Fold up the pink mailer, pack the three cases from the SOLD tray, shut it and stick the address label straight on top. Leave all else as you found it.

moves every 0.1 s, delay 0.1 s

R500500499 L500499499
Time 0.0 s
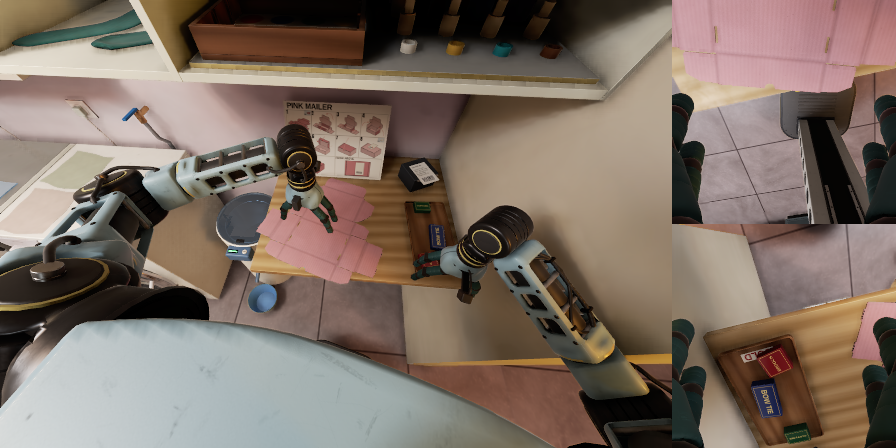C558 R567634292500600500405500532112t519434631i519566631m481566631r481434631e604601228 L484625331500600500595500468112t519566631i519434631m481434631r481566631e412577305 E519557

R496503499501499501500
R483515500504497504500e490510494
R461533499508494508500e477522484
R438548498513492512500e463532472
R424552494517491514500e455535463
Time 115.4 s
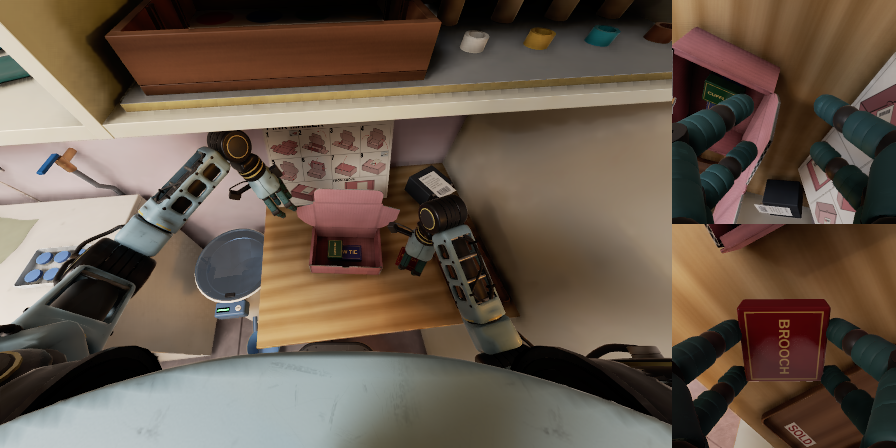C558 R552648310501600499541500591050t518467631i519533631m481533631r481467631e578617240 L466630343534594500462514591038t519527631i519473631m481473631r481527631e409590278 E500558

R414503531501469501500
R421512529501472501500
R443528524501480501500
R466542518501488502500
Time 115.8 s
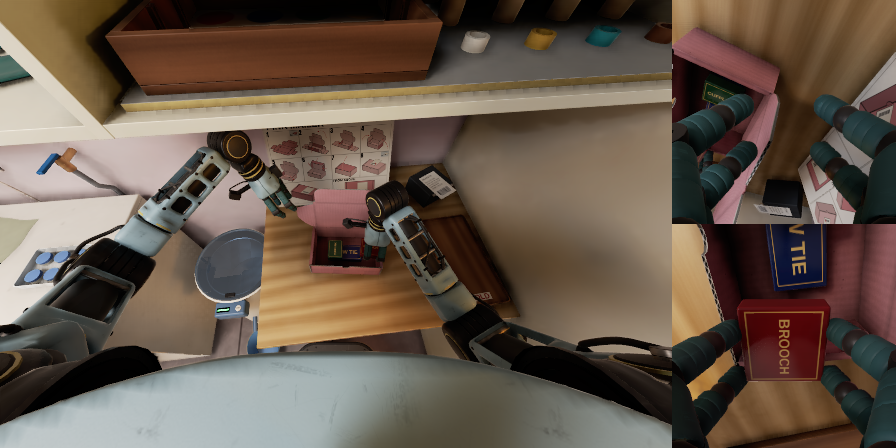C558 R527650320501600500511500599050t518467631i519533631m481533631r481467631e567615255 L466630343534594500462514591038t519527631i519473631m481473631r481527631e409590278 E500558

R486544511
R496537505
R500524502501499501500
R500513500
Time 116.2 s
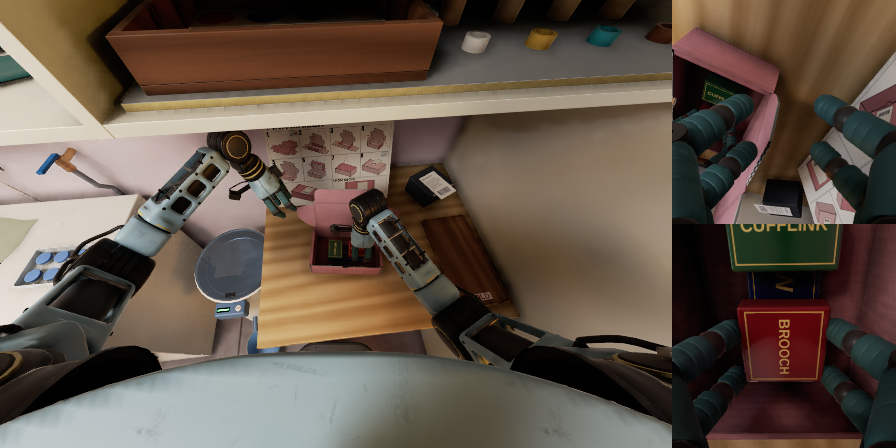C558 R521663324500600500504500600050t518467631i519533631m481533631r481467631e562614259 L466630343534594500462514591038t519527631i519473631m481473631r481527631e409590278 E500558

hold
hold
hold
Rt500508499i500487498m500487498r500513498 Lt500495500i500505500m500505500r500495500
Rt500503500i500496500m500496500r500504500
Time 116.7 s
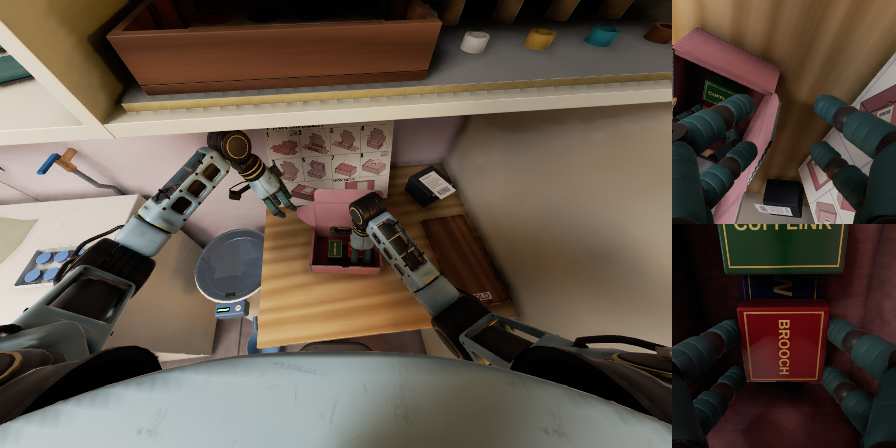C558 R521665324500600500504500600050t518467631i519533631m481533631r481467631e562614259 L466630343534594500462514591038t519527631i519473631m481473631r481527631e409590278 E500558

Rt500499500i500501500m500501500r500499500 Lt500495500i500505500m500505500r500495500
Rt500497500i500503500m500503500r500497500 Lt500499500i500502500m500502500r500498500
Rt500495500i500505500m500505500r500495500 Lt500493498i500510497m500510497r500489497
Rt500492500i500507500m500507500r500493500 Lt500499500i500501500m500501500r500499500
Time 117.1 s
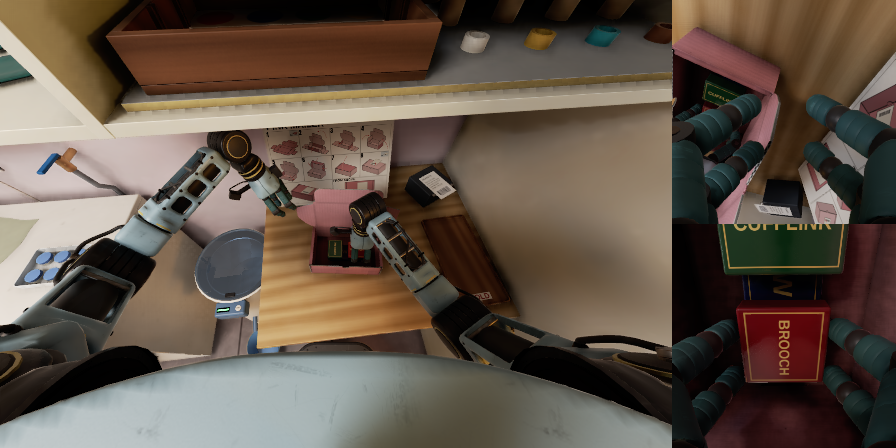C558 R521665324500600500504500600054t518465631i519535631m481535631r481465631e562614259 L466630343534594500462514591028t519522631i519478631m481478631r481522631e409590278 E500558

Rt500494500 Lt500494498i500510497m500510497r500490497
Rt500497500i500503500 Lt500502501i500498501m500498501r500503501
R501495498m500501500r500499500 Lr500502501
R501474497500499500500
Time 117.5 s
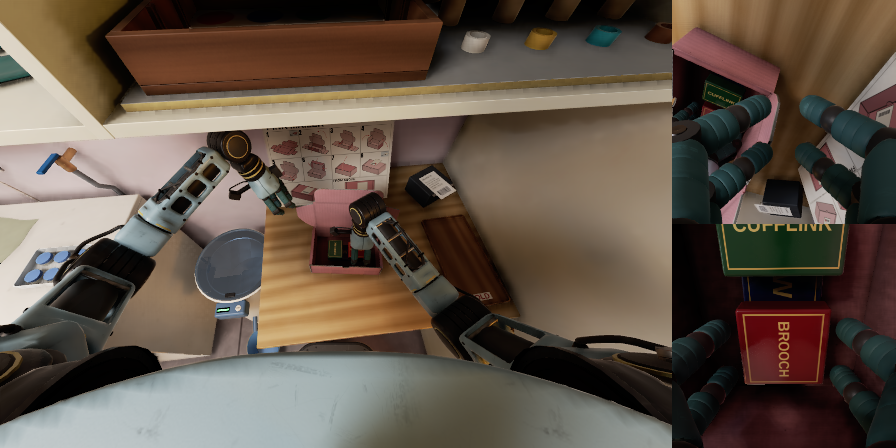C558 R521665324500600500504500600067t518458631i519541631m481541631r481458631e562614259 L466630343534594500462514591019t519518630i519484630m481484630r481517630e409590278 E500558

R504452495501496500500
R512446493503485500500
R523453491505473500500 L500498498r500501500
R531468490506463501500
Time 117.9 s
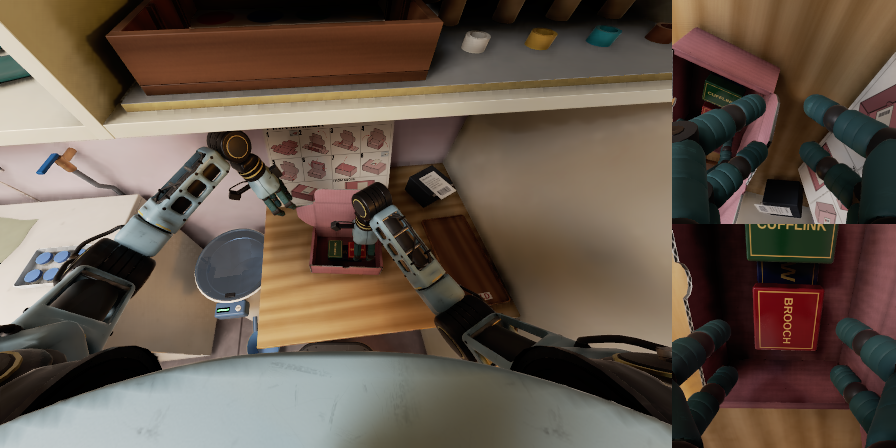C558 R523653323500600502497498600067t518458631i519541631m481541631r481458631e564614259 L466630343534594500462514591024t519520631i519480631m481481631r481519631e409590278 E500558

R535480490507458501500
R536488490507455501500
R535492490507455501500
R535493490508454501500
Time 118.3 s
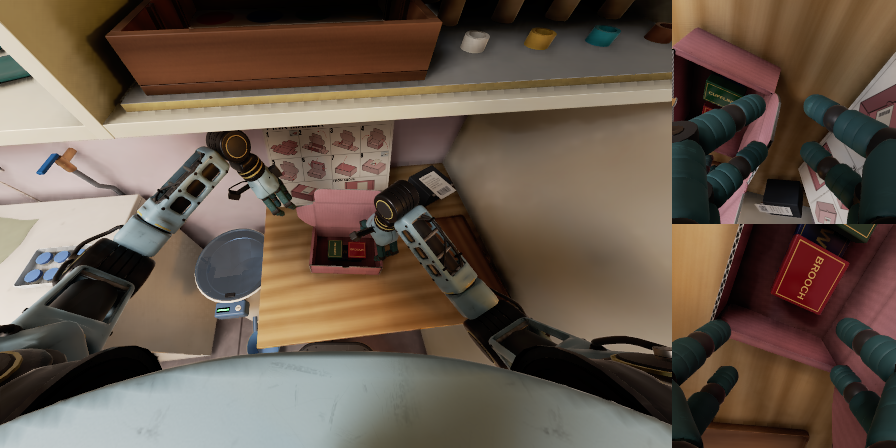C558 R532646320496600509455490589067t518458631i519541631m481541631r481458631e576613257 L466629343534594500462514591024t519520631i519480631m481481631r481520631e409590278 E500558

R534493491508455501500 L500499499
R534493491508455501500
R533492493508455501500
R531491497508455501500 L500499499
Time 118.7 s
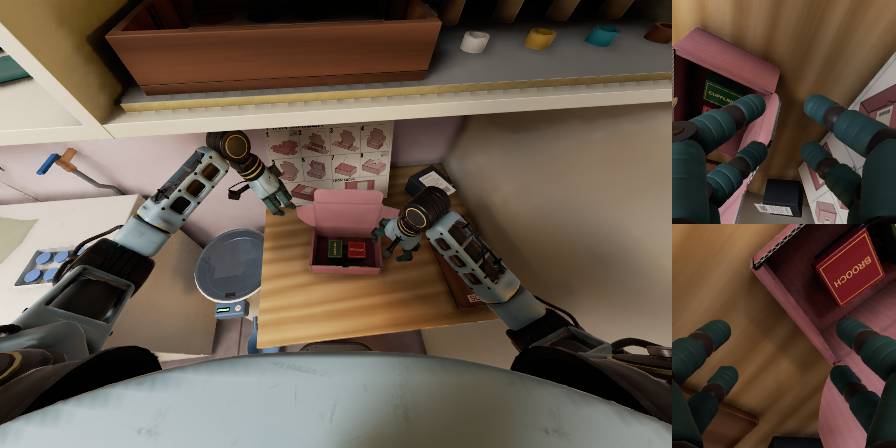C558 R542644318489598514420483557067t518458631i519541631m481541631r481458631e592608252 L466629343534594500462514591024t519520631i519480631m481481631r481520631e409590278 E500558

R528490501508454501500
R524488507508455501500
R519487513508455501500 L499499499
R515485519508455501500 L499498499501500500500
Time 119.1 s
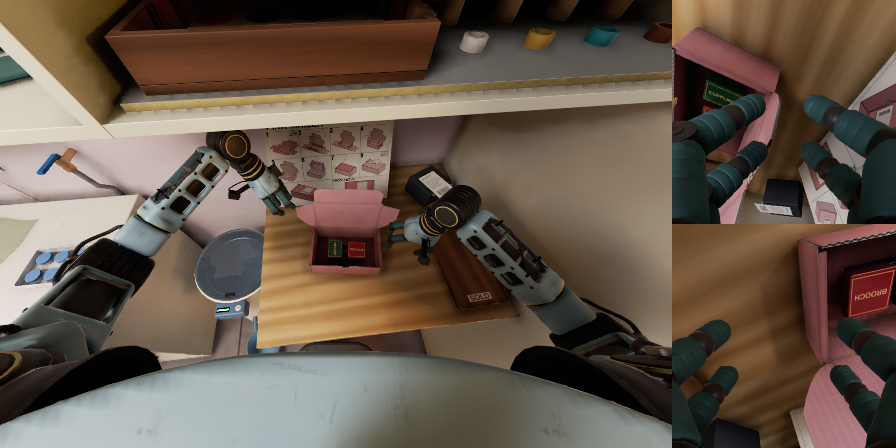C558 R550641319481597515403479511067t518458631i519541631m481541631r481458631e605601249 L466629343534594500462514591024t519520631i519480631m481480631r481520631e408590278 E500558

R511484523508455501500
R509483526508455501500
R507483529509455501500
R506482530509454501500
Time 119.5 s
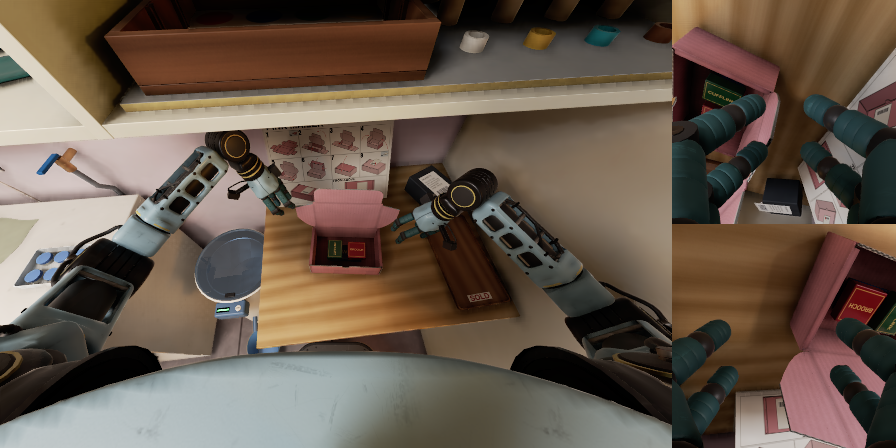C558 R554636326473596512409479464067t518458631i519541631m481541631r481458631e609595253 L465629343534594500462513592024t519520631i519480631m481480631r481520631e408590278 E500558

R505482530509454501500
R505482531509454501500
R504482529508457501500
R503486522507468501500
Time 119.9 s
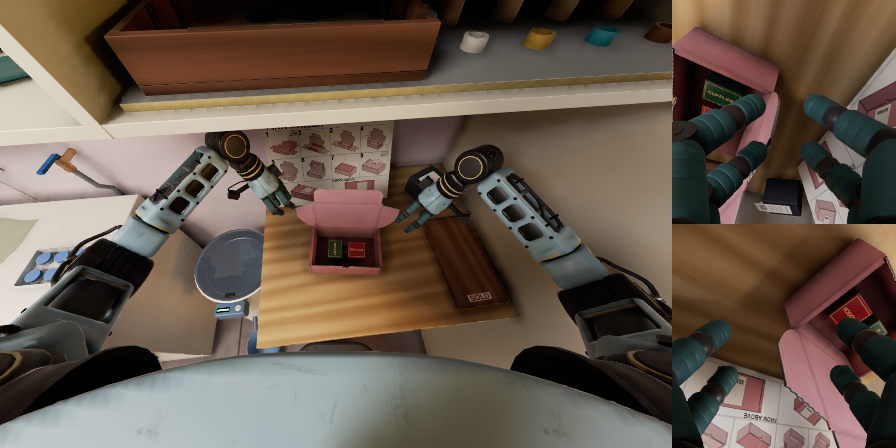C558 R556631335468594506437483424067t518458631i519541631m481541631r481458631e607591262 L465629343534594501462513592024t519520631i519480631m481480631r481520631e408590278 E500558

hold
hold
hold
hold
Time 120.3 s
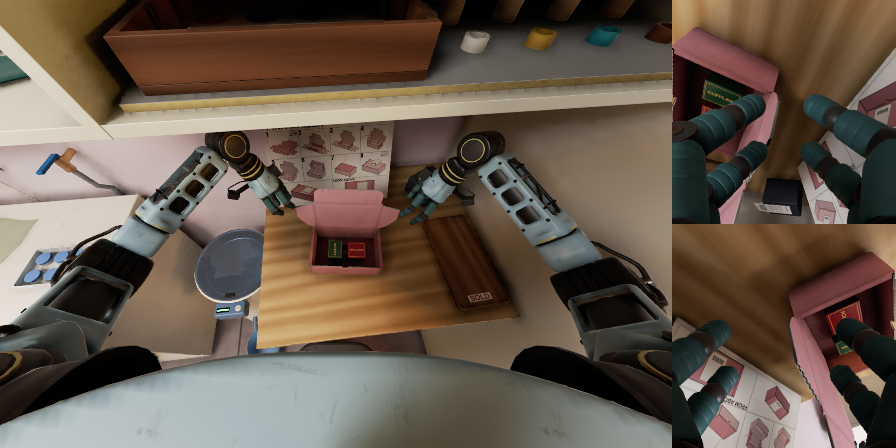C558 R556629339466594503455486412067t518458631i519541631m481541631r481458631e605589268 L466629343534594500462513592024t519520631i519480631m481480631r481520631e408590277 E500558

hold
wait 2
R500500499 L499499499
R500500499 L498499499
hold
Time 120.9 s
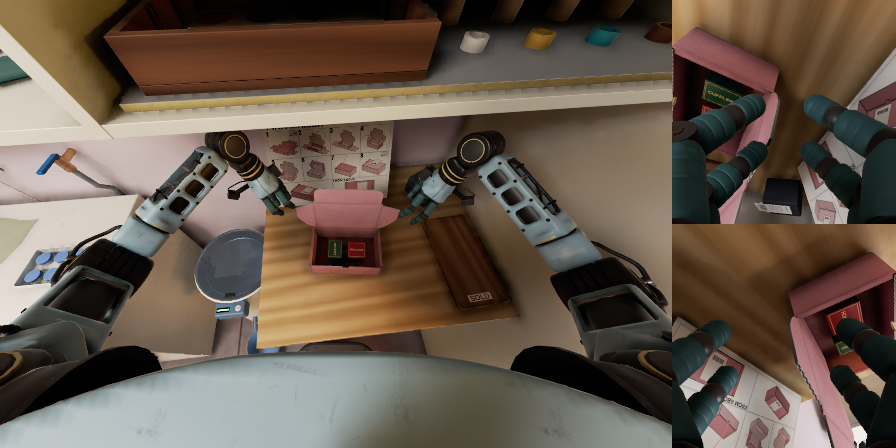C558 R556629340466594503455487412067t518458631i519541631m481541631r481458631e605589268 L465629343534594500462513592024t519520631i519480631m481480631r481520631e408590277 E500558

hold
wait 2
R500501499t500512500i500488500m500488500r500512500 L500501498
R500503499t500513500 L500502498501500500500
Rt500512500i500488500m500488500r500512500 L500503498
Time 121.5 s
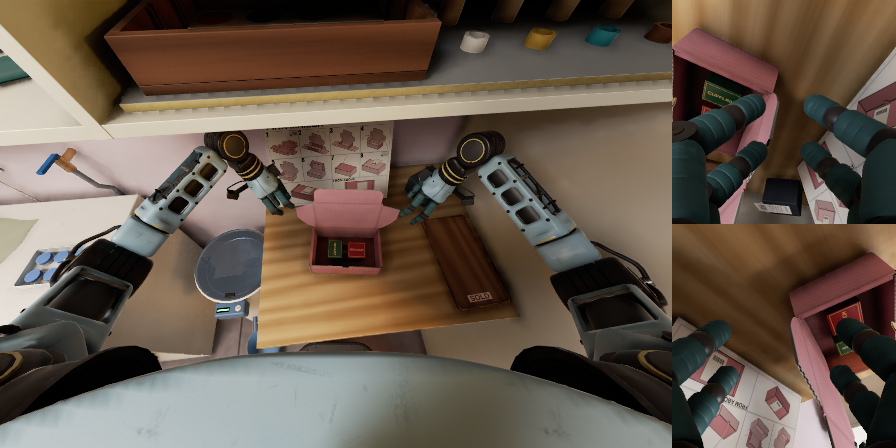C558 R556629340466594503455487412066t518458631i519541631m481541631r481459631e605589268 L465629343534594500462513592024t519520631i519480631m481480631r481520631e408590277 E500558

Rt500512500i500488500m500488500r500512500 L500502498
Rt500505500i500495500m500494500r500506500
Rt500506499i500490498m500489498r500511498
Rt500504500i500495500m500495500r500505500
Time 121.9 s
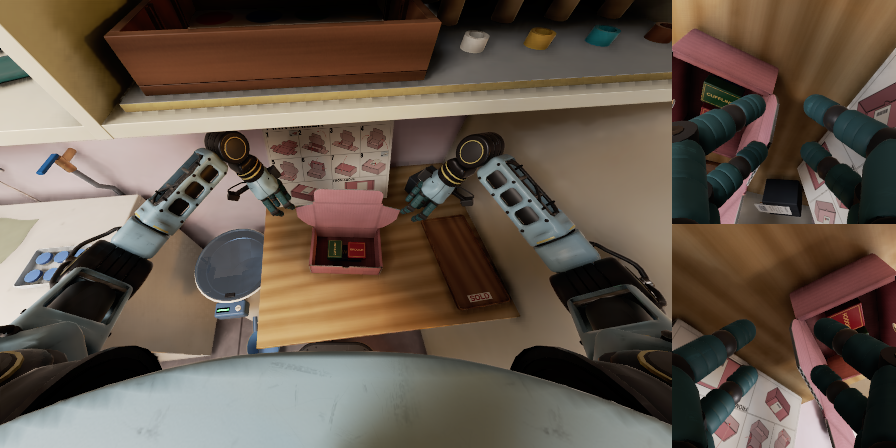C558 R556630340466594503455487412034t518476631i519526631m481526631r481474631e605589268 L465630343534594501462513592024t519520631i519480631m481480631r481520631e408591277 E500558

Ri500495500m500496500r500505500
Rt500507498i500489497m500490497r500511497
R497499498t500494500i500506500m500506500r500494500 L502499499t500506500i500493500m500493500r500506500
R483499499 L516499498t500507500m500492500r500507500
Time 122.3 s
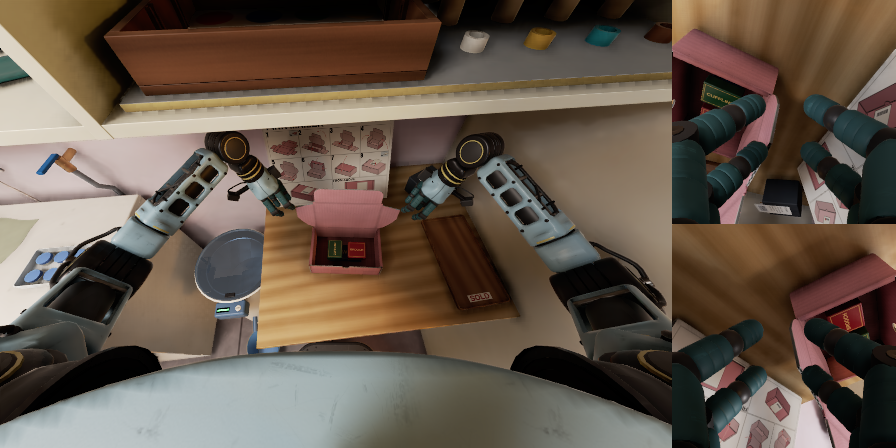C558 R556630340466594503455487412023t518480630i519520631m481520631r481481631e605590268 L465630343534594501462513592024t519520631i519480631m481480631r481520631e408591277 E500558

R467500500 L532499498
R454500501 L546499498
R450500501500501500500 L550499498499499500500m500499500
R460499497497509500500 L539499495496491500500i500499500
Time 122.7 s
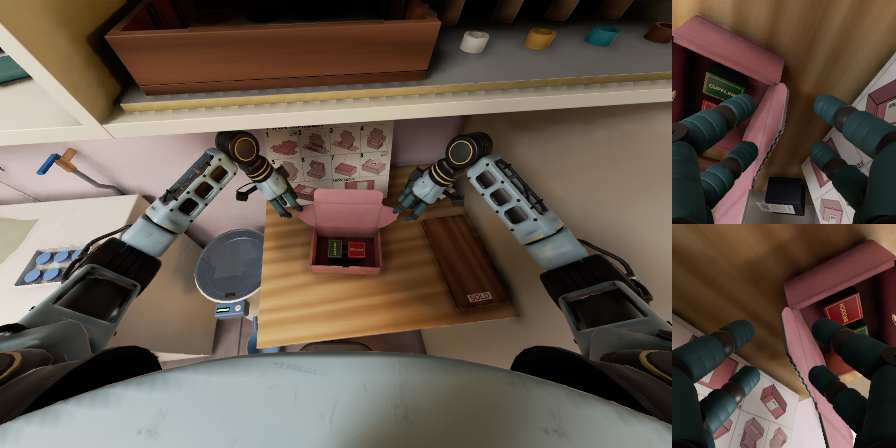C558 R551630340466594503455487412036t518473631i519526631m481525631r481475631e602591271 L470630343534594501462513592036t519527631i519474631m481474631r481526631e412591279 E500558

R475498494494518501500 L525499492493482500500
R487498490491525501500 L512499489491475500500
R492498488490529501500 L507498488490471500500
R493499488489530501500 L506499487490470500500
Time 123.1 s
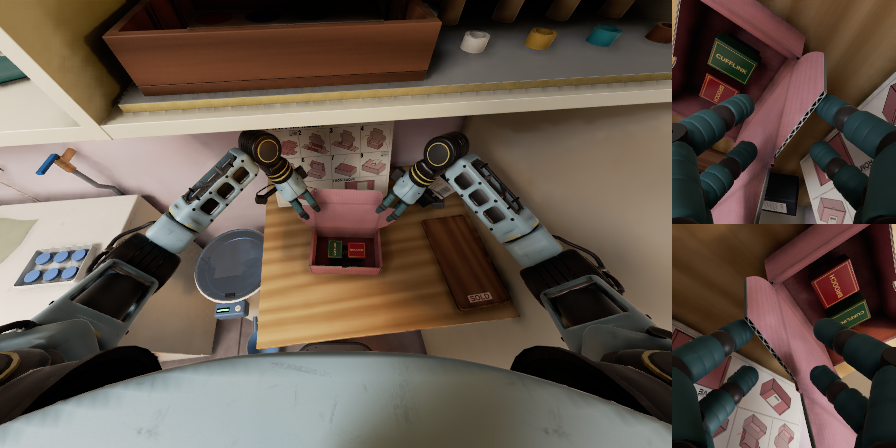C558 R539630339466594503444483419038t518473631i519527631m481527631r481473631e597593272 L482630341534594500450518585038t519527631i519473631m481473631r481527631e417593281 E500558

R491499488489530501500e492510495 L507499488489470499500
R487500490491525501500 L512499489491475499500t500499500
R482499492493519501500t500503500i500497500m500497500r500504500 L517500491493481499500
R478500494495512501500t500509498i500491498m500491498r500510498 L522500493496488500500t500496499i500504499m500504499r500496499
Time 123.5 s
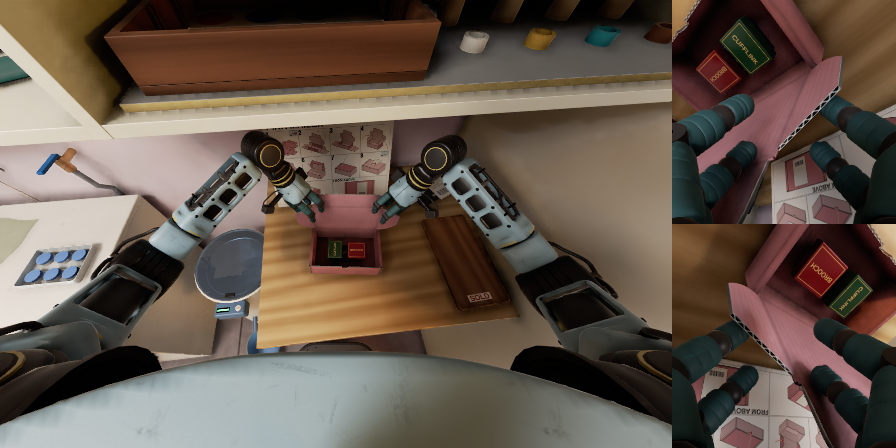C558 R537630336466594503422474443041t518470631i519527631m481527631r481473631e595596271 L484630338534594501427526563041t519530631i519473631m481473631r481527631e418595279 E500558

R476500496497507501500t500514497i500484496m500484496r500516496 L523500495497493500500t500491498i500510498m500509498r500490498
R475500498498504501500t500516496i500483495m500483495r500517495 L524499496498496500500t500486497i500516496m500515496r500484496
R476500497501503500500t500510498i500492498m500491498r500507498 L523500496500497499500t500483496i500517495m500516496r500483495
R481503490509502500500t500506499i500499500m500498500 L518503489509498499500t500488497i500508497m500509497r500491497
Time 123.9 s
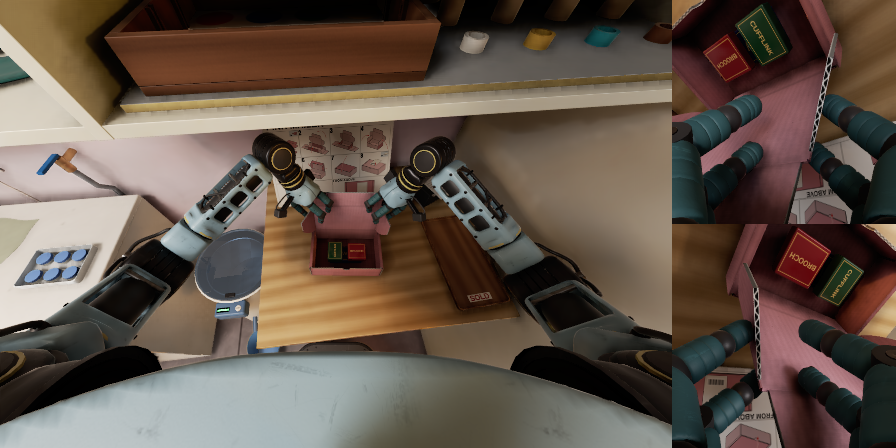C558 R531630335466594503417472453022t518476630i519514628m481515628r481484629e591598272 L490630336533594500420528553033t519530631i519481629m481480629r481519630e423596280 E500558

R487506480518501500500t500502500i500505502m500503502r500501500 L511506480518499498500t500495499i500498501m500499501r500499500
R492510472525500500500t500500501i500507503m500507503r500500501 L506510471526500498500t499501501i500492503m500494502r500502501
R495513468529499500500t500499501i500507503m500507503r500498501 L504513467529501498500t499502501i500491503m500491503r500504501
R497516469530499500500t500499501i500506502m500506502r500498501 L503517468530501499500t499503501i500492502m500492502r500505501
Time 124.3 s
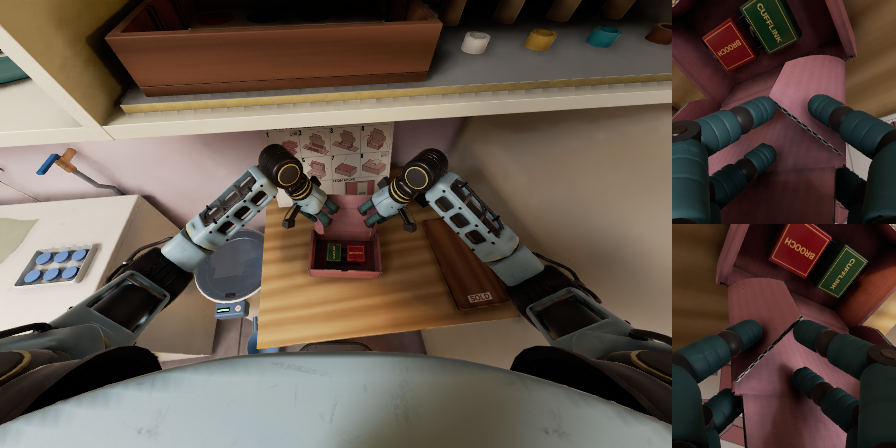C558 R527631331467593516415479451020t519478630i519515628m481515629r481482629e594600267 L494631333534593514419521555021t519523630i519486628m481486628r481517629e420600276 E500558

R498518471531499499500t500497501i500507501m500507501r500494501 L502519471530501499500i500494502m500493502r500505501
R498520472531499499500t500501500i500501500m500501500r500500501 L500520472531501499500t500502501i500495501r500504501
R498521473531499499500 L500521473531501498500t500502501i500496501m500496501r500503501e477511449
R498522473531498499500t500502500i500499500m500499500r500502500 L500522473531502498500e482511447
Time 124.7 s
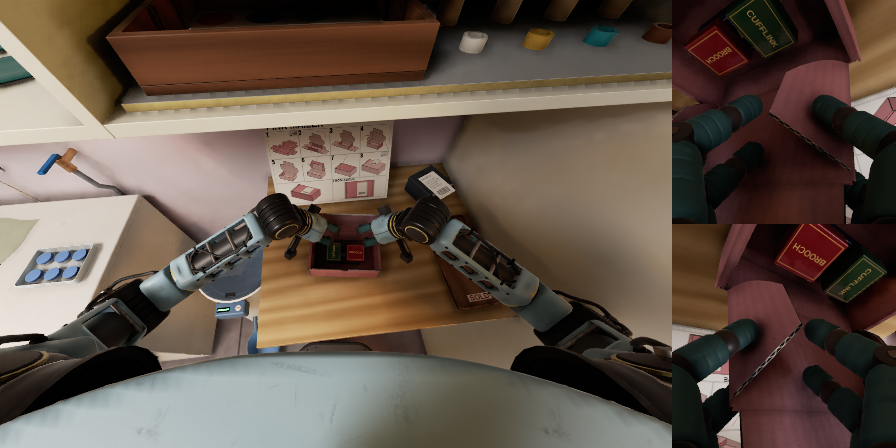C558 R526636325468585541415494448029t519476631i519521630m481521630r481479630e602602252 L494635326534586539419506558031t519526630i519479630m481478630r481522630e411604263 E500558

R497524475531498499500 L500524475531502499500i500497500m500498500e488510447
R497526477531498499500 L500526478532501499500t500501500m500498500r500501500e493509448
R497526479530499499500r500501500 L501526480530501499500e499509450
R497521484522498499500 L501520484523502500500
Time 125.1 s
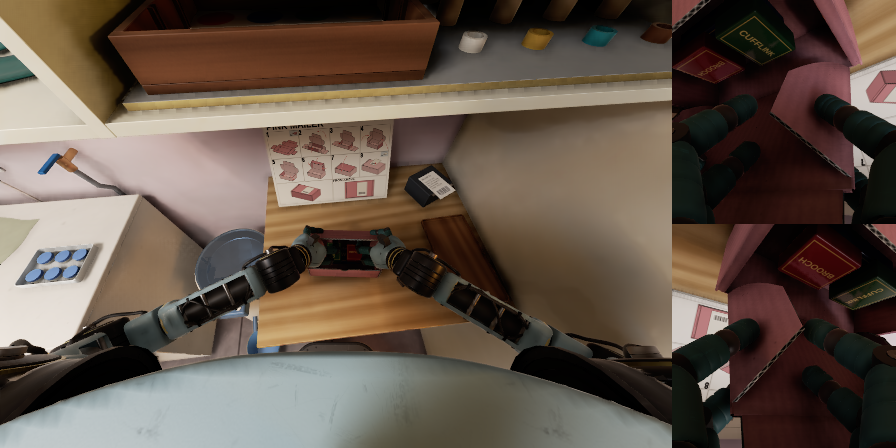C558 R526642319469566569415514449027t519477631i519520630m481521630r481479631e605603236 L494643319536566566419487557036t519527631i519475631m481475631r481525631e406607248 E500558

Ri500501501
R498507494t500501500
R499503497502499500500 L501502498t499497499i500503499m500503499r500496499
R499502498 Lt499495499i500506499m500506499r500493499
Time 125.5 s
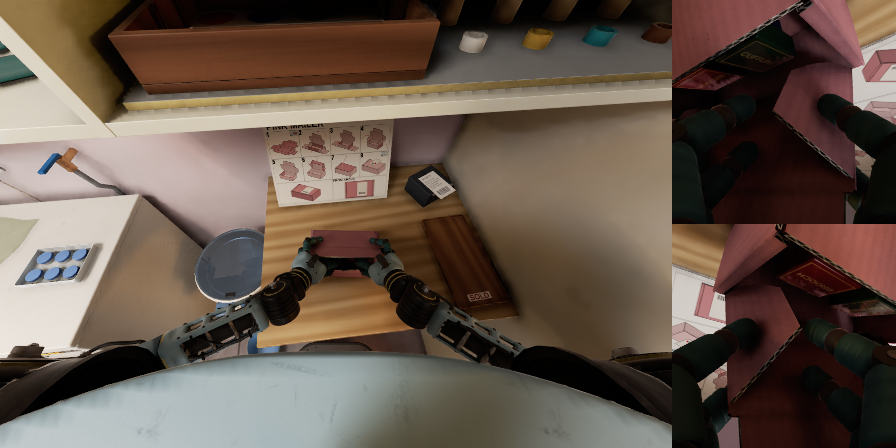C558 R526647315469552580416524452029t519476631i519521631m481521630r481477632e603604226 L494647316537552577419476554039t519529631i519474631m481474631r481527631e406609239 E500558

Li500507499m500507499r500492499
Lt500495499
Li500502500m500502500r500495499
Lt500497500i500499500m500499500r500497499
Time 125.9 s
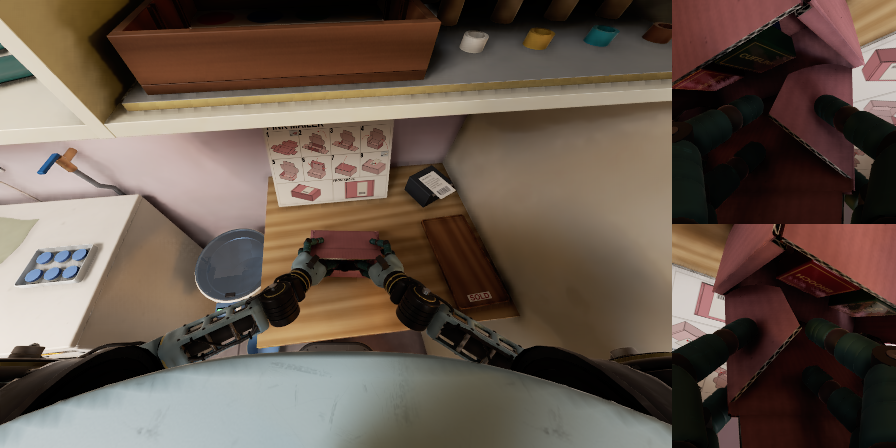C558 R526647315469551580416524452030t519476631i519522631m481521630r481477632e602604225 L494647316537551578419476554031t519527631i519480630m481480630r481523631e406609238 E500558

L498500499500501501500t500500501i500496501m500496501r500501500
L491499500500501503500t500510501i500485502m500485502r500512501
L484498500500502504500t500521501i500474502m500474502r500524501
L477498501501502505500t499524500i500472501m500472500r500527500
L475496496501502504500t499521498
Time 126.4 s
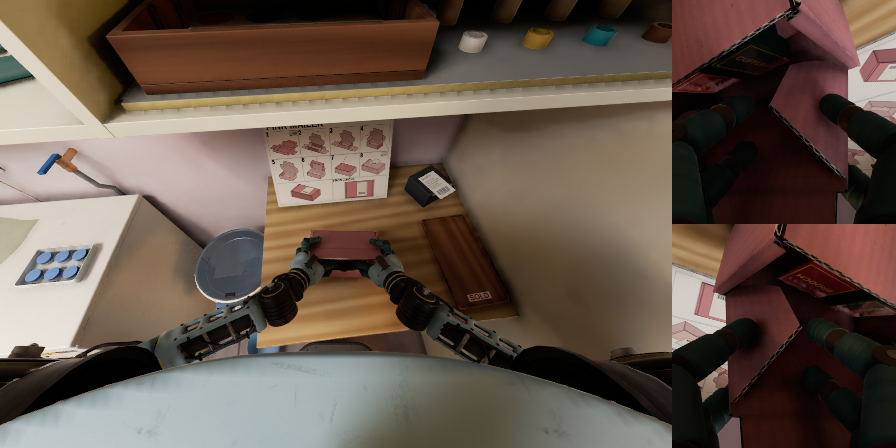C558 R525647315469551580416524452030t519476631i519522631m481521630r481478631e602605225 L492647316536552577420475555049t519535632i519469632m481469632r481531632e404608239 E500558

L476493486501500504500t500509499
L473489477500494505500
L464486472500486507500t500499500m500498500
L453481478498481511500
